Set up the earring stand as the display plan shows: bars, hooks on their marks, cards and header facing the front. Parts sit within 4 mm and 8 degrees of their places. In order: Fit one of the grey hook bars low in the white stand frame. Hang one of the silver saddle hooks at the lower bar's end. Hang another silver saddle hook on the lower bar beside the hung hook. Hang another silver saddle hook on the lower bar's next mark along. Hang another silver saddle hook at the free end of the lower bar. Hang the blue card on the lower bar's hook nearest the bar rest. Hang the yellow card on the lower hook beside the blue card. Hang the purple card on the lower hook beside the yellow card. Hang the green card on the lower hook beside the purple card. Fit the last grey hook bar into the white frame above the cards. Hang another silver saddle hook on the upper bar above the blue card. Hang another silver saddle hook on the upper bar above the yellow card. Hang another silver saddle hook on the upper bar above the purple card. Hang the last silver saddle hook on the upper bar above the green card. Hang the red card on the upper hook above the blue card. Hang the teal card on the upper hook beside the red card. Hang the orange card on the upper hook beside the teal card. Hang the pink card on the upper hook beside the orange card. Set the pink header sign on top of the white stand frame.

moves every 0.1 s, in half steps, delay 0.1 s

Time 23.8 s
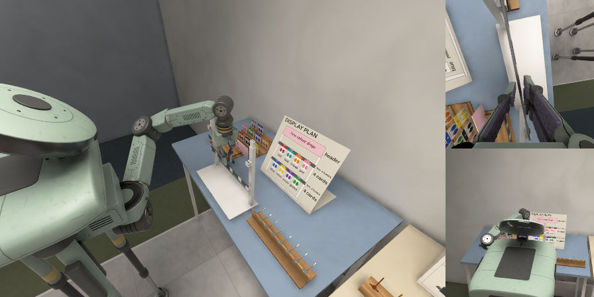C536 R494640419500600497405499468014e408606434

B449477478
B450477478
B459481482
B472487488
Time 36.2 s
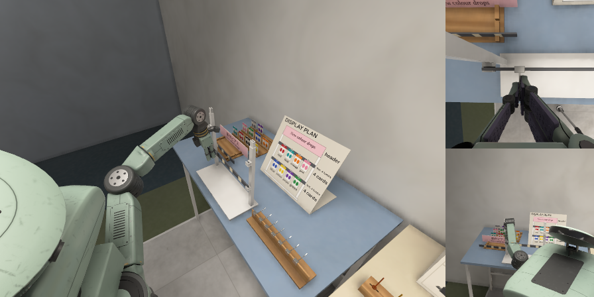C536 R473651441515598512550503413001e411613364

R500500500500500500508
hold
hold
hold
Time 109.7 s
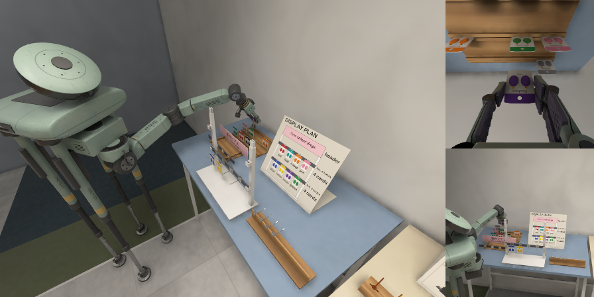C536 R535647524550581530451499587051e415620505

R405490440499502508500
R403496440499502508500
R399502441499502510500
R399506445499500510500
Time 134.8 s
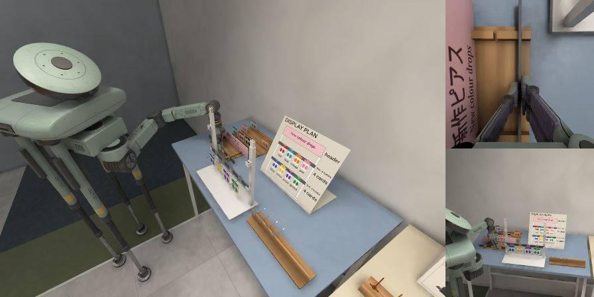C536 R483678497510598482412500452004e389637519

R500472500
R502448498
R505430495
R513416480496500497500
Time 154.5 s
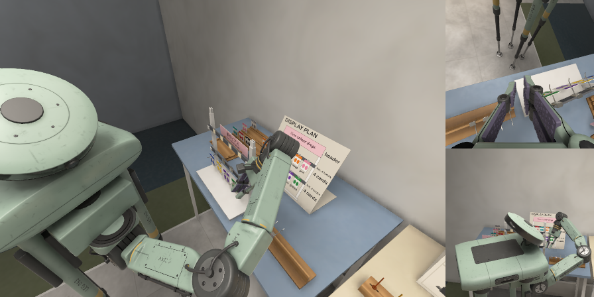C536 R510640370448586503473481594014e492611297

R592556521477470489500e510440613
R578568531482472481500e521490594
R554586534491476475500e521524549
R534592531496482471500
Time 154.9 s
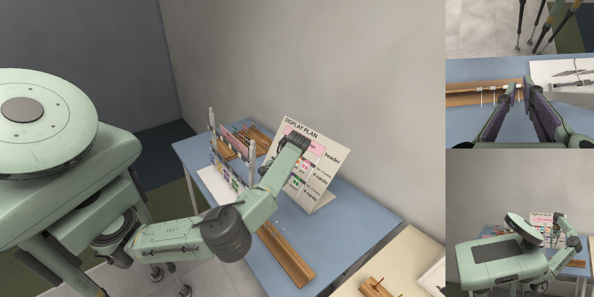C536 R526653375458589483455495589014e495606315

R513576520499490478500
R503550510
R499524504
R500508502
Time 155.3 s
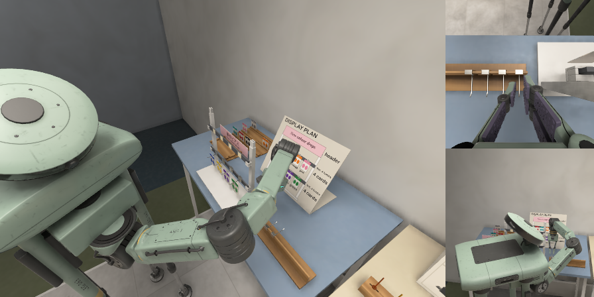C536 R528665378467592481451500587014e497610315

hold
R500500500
hold
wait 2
R500508498
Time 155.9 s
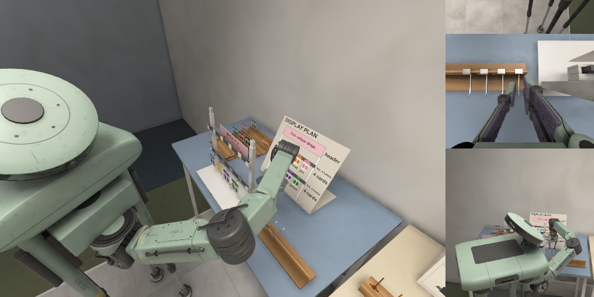C536 R528665378467593481451500587014e497610314

R500516498
R502530498
R500538498
R500534498
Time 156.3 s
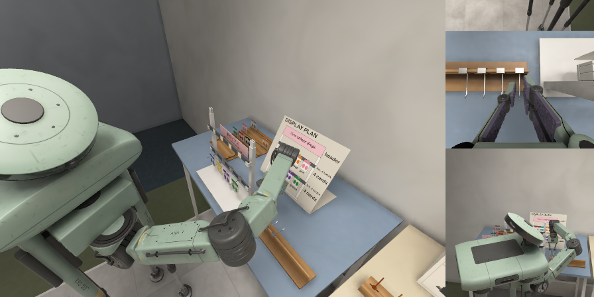C536 R528669377467593481451500587014e497612314

R500524500
hold
R500504500
hold
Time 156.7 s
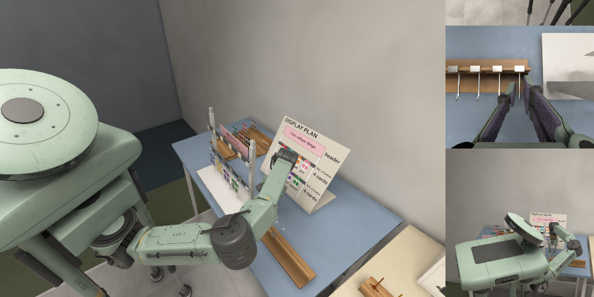C536 R528674377467593481451500587014e498614313

R500500500500500500486
hold
hold
hold
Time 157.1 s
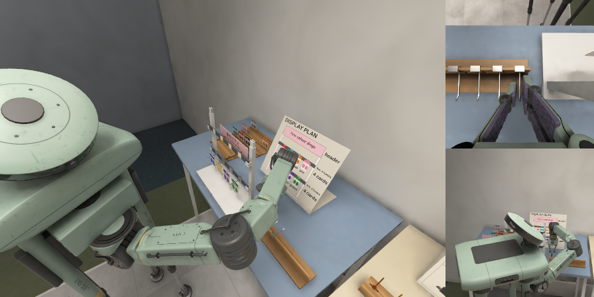C536 R528674377467593481451500587002e498614313

hold
hold
hold
hold
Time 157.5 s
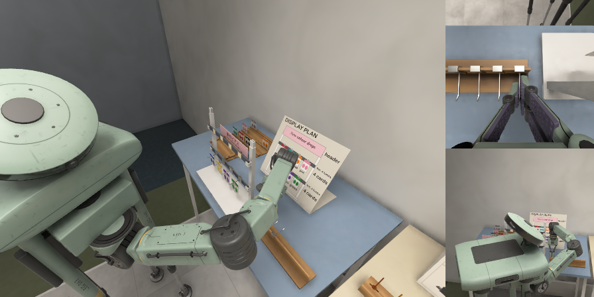C536 R528674377467593481451500587001e498614313

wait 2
R500488500
R500474500
R500458500
R498450498500502500500e490470503
R493442489501514496500
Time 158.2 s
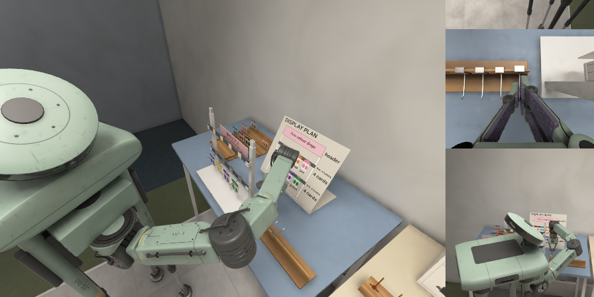C536 R528668377467593481451500587001e497611314

R487436478501528492500
R478434469501546490500
R473432466504560488500e462470426
R468436469504564488500e469494421
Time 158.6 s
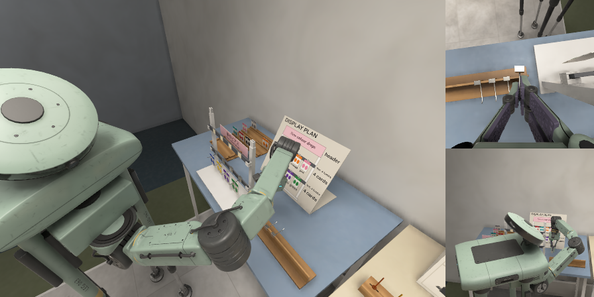C536 R525655372470595490473502596001e490602303

R467436473502566488500e470504425
R466438483501566490500e470498441
R462438495501566490500e470494453
R460436509501568492500e476494466
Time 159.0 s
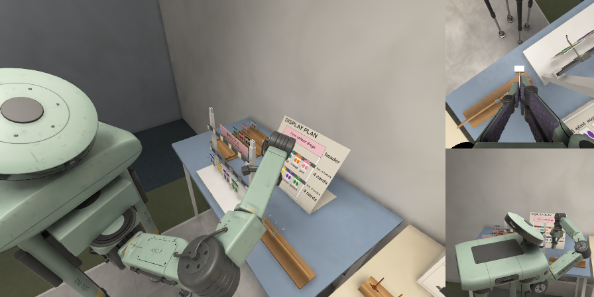C536 R518641368478597505520500598001e483601290

R459434520503568492500e479488479
R457434534503568492500e489490492
R453434546503568492500e501494506
R453436558503568492500e509492521
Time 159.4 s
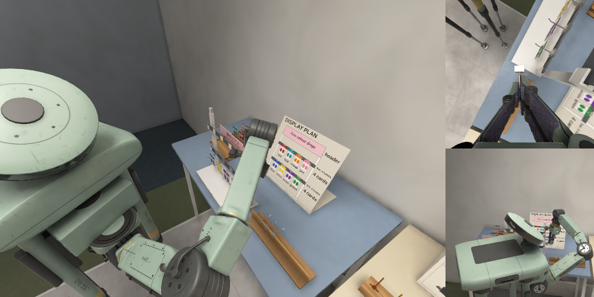C536 R510629372487598514558496581001e480599287

R452440568505570495500e509482536
R451444574507570497500e513480548
R452446580508572499500e518482559
R454454582508570501500e522486572
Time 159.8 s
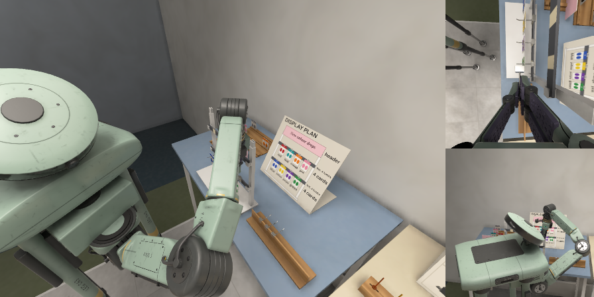C536 R499615387502598520592491538001e483595297

R453462586508570501500e523488582
R453470590510570501500e522488590
R455476591510572501500e519490596
R455484593510572501500e507484596
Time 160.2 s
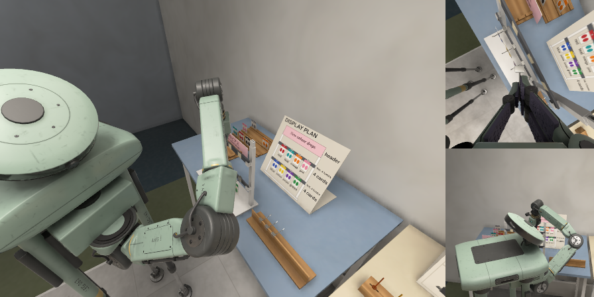C536 R489608405511597522599491489001e488592315

R455490593512572502500e500484601
R454494595512572500500e495488606
R457498593514572500500e491490608
R459504589512568500500e485494605
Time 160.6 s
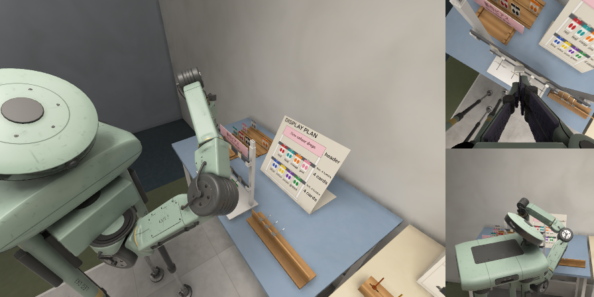C536 R480606424522595521581494441001e487590337

R462508582512562498500e482500598
R471512563510546497500e483504574
R484516542508530497500e490506545
R497520520504514499500
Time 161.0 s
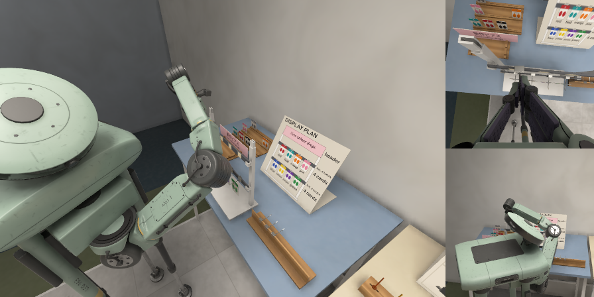C536 R473607438530594517555498416001e484589351

R505524507
R506518503
hold
R500500500
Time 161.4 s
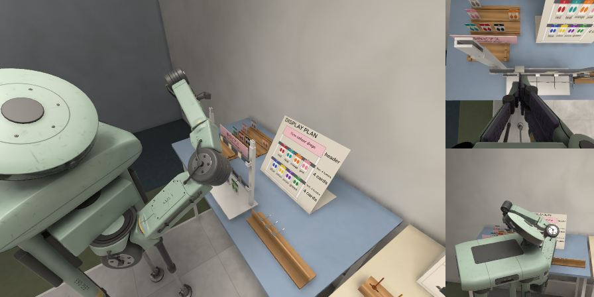C536 R474611441531593517549500413001e484591354

hold
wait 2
R498502500504500503500
R498504502507500505500
R498506502507500505500
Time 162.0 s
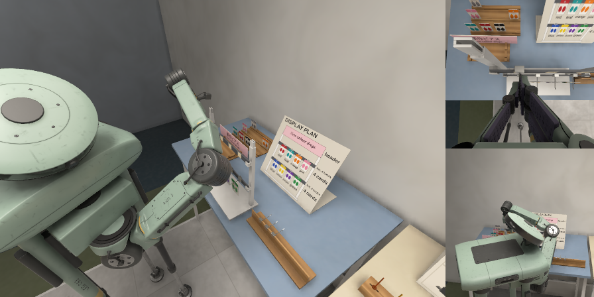C536 R473611441530593519549501413001e485592353

R500508500
R500508500
R502508502
R502508502
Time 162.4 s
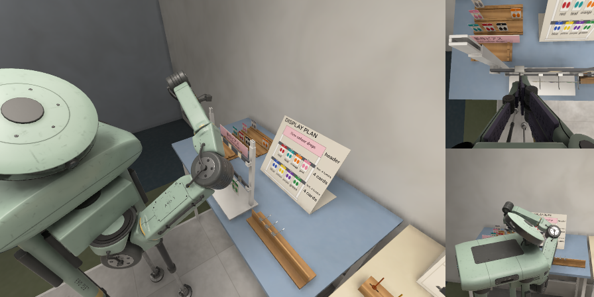C536 R473613441529593521549505413001e486593352

R502508500
R500508500
R500510500
R498512500
